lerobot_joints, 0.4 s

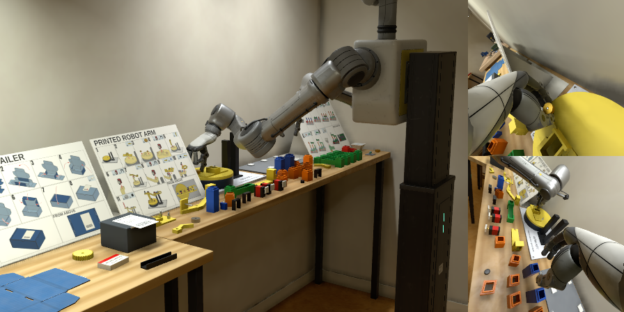R joints 30 51 -37 134 51 -75 21, 528 -158 191, 0 0 -100, 67 75 0, 43, tips 14 21 134, 26 80 135, 7 80 135, -11 43 71. L joints 44 23 -45 78 12 -110 111, 704 240 87, 1 0 -100, -31 -95 0, 22, tips 15 -31 134, 26 -69 135, 7 -70 135, -11 -44 71. Torso joints 802. Base. Camera -758 2057 604, 57 -80 -20, -82 -58 0
{"right_j1.pos": 29.8, "right_j2.pos": 50.7, "right_j3.pos": -37.3, "right_j4.pos": 133.5, "right_j5.pos": 50.8, "right_j6.pos": -74.5, "right_j7.pos": 20.5, "right_grip.pos": 41, "right_thumb_x.pos": 13.7, "right_thumb_y.pos": 20.9, "right_thumb_z.pos": 134.3, "right_index_x.pos": 25.7, "right_index_y.pos": 79.8, "right_index_z.pos": 135.0, "right_middle_x.pos": 7.3, "right_middle_y.pos": 80.2, "right_middle_z.pos": 135.3, "right_ring_x.pos": -10.7, "right_ring_y.pos": 43.4, "right_ring_z.pos": 71.3, "left_j1.pos": 43.8, "left_j2.pos": 22.8, "left_j3.pos": -44.5, "left_j4.pos": 78.5, "left_j5.pos": 11.8, "left_j6.pos": -109.9, "left_j7.pos": 110.6, "left_grip.pos": 22, "left_thumb_x.pos": 15.4, "left_thumb_y.pos": -30.9, "left_thumb_z.pos": 133.6, "left_index_x.pos": 25.7, "left_index_y.pos": -69.5, "left_index_z.pos": 134.8, "left_middle_x.pos": 7.0, "left_middle_y.pos": -69.6, "left_middle_z.pos": 134.9, "left_ring_x.pos": -10.8, "left_ring_y.pos": -43.6, "left_ring_z.pos": 71.0, "t1.pos": 802.0, "forward.pos": 0.0, "left.pos": 0.0, "turn_left.pos": 0.0}

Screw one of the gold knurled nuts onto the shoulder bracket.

{"right_j1.pos": 29.7, "right_j2.pos": 50.6, "right_j3.pos": -37.3, "right_j4.pos": 133.5, "right_j5.pos": 50.7, "right_j6.pos": -74.5, "right_j7.pos": 20.5, "right_grip.pos": 41, "right_thumb_x.pos": 13.5, "right_thumb_y.pos": 21.0, "right_thumb_z.pos": 134.3, "right_index_x.pos": 25.8, "right_index_y.pos": 79.9, "right_index_z.pos": 135.0, "right_middle_x.pos": 7.1, "right_middle_y.pos": 81.1, "right_middle_z.pos": 135.0, "right_ring_x.pos": -10.7, "right_ring_y.pos": 43.4, "right_ring_z.pos": 71.4, "left_j1.pos": 39.9, "left_j2.pos": 33.5, "left_j3.pos": -49.4, "left_j4.pos": 91.6, "left_j5.pos": 14.5, "left_j6.pos": -91.6, "left_j7.pos": 88.4, "left_grip.pos": 4, "left_thumb_x.pos": 16.7, "left_thumb_y.pos": -48.0, "left_thumb_z.pos": 129.4, "left_index_x.pos": 24.3, "left_index_y.pos": -61.5, "left_index_z.pos": 132.8, "left_middle_x.pos": 6.0, "left_middle_y.pos": -62.9, "left_middle_z.pos": 132.5, "left_ring_x.pos": -10.8, "left_ring_y.pos": -43.7, "left_ring_z.pos": 65.8, "t1.pos": 802.6, "forward.pos": -0.1, "left.pos": -0.1, "turn_left.pos": 0.0}
